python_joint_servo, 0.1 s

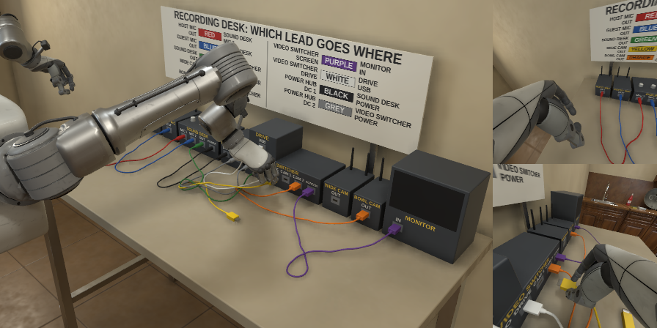R joints 103 38 -118 79 -101 79 -14, 712 -221 931, 42 -3 -91, -7 -100 0, 6, tips 16 34 134, 17 65 135, 7 49 67, -11 46 60. L joints 112 118 -108 124 -105 54 -97, 495 438 1092, 27 -32 -91, -77 -64 0, 7, tips 17 -34 122, 18 -68 123, 7 -47 80, -11 -43 71. Torso joints 700. Base. Camera -236 -1012 1609, 65 61 -45, 68 -73 0
right.servo_j([1.804, 0.660, -2.060, 1.387, -1.762, 1.386, -0.252])
right.gripper.move(0.006)
right.move_thumb(0.016, 0.034, 0.134)
right.move_index(0.017, 0.065, 0.135)
right.move_middle(0.007, 0.049, 0.067)
right.move_ring(-0.011, 0.046, 0.060)
left.servo_j([1.959, 2.063, -1.888, 2.163, -1.832, 0.941, -1.699])
left.gripper.move(0.007)
left.move_thumb(0.017, -0.034, 0.122)
left.move_index(0.018, -0.068, 0.123)
left.move_middle(0.007, -0.047, 0.080)
left.move_ring(-0.011, -0.043, 0.071)
torso.move(0.700)
base.move(0.000, 0.000, 0.000)

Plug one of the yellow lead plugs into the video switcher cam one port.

right.servo_j([1.766, 0.629, -2.058, 1.305, -1.777, 1.356, -0.289])
right.gripper.move(0.000)
right.move_thumb(0.019, 0.064, 0.121)
right.move_index(0.023, 0.037, 0.122)
right.move_ring(-0.011, 0.046, 0.061)
left.servo_j([1.959, 2.065, -1.888, 2.165, -1.832, 0.942, -1.699])
left.move_ring(-0.011, -0.044, 0.070)
